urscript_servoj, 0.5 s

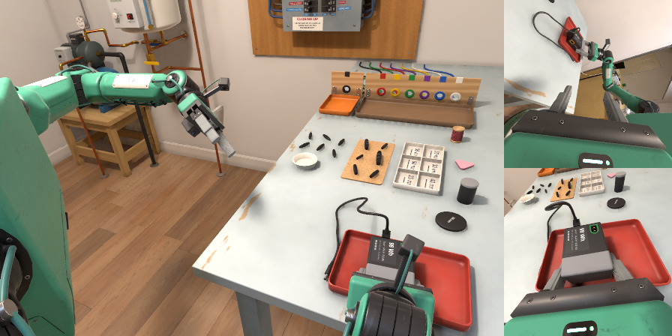R joints 15 46 -19 119 -123 53 -6, 592 -229 24, 63 54 -56, 65 -76 0, 75. L joints 66 69 -70 126 -47 39 1, 462 130 180, 6 -93 -35, -52 -33 79, 62. Torso joints 520. Camera 245 -489 527, 35 77 -54, 88 -47 -10
servoj([0.2602, 0.8021, -0.3398, 2.0684, -2.1512, 0.9321, -0.1008]) # right
rq_move(81) # right
servoj([1.1480, 1.2022, -1.2208, 2.1949, -0.8254, 0.6732, 0.0160]) # left
rq_move(111) # left
set_torso([0.520])

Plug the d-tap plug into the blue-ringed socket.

servoj([0.2612, 0.8010, -0.3440, 2.0633, -2.1503, 0.9366, -0.1009]) # right
rq_move(51) # right
servoj([1.1482, 1.2015, -1.2209, 2.1941, -0.8254, 0.6736, 0.0165]) # left
